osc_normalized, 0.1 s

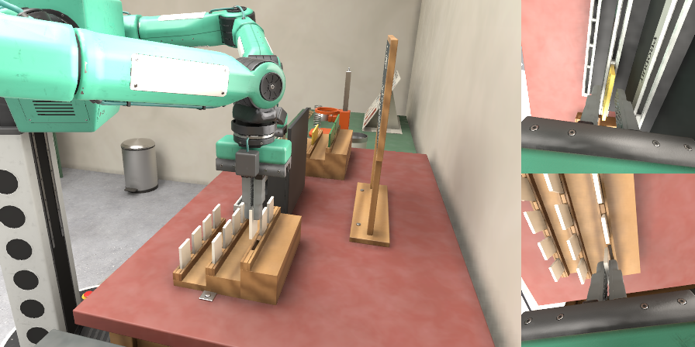R 475 -463 931, 0 0 -100, 94 -34 0, 4. L 509 -177 915, 0 0 -100, 94 -34 0, 20. Base. Camera 436 -1063 1223, 8 93 -35, 100 -8 2

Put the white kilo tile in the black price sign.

[-0.055, 0.104, 0.032, -0.022, 0.011, -0.002, 0.99, 0.017, 0.069, 0.053, 0.000, 0.000, 0.000, 0.64, 0.000, 0.000, 0.000]
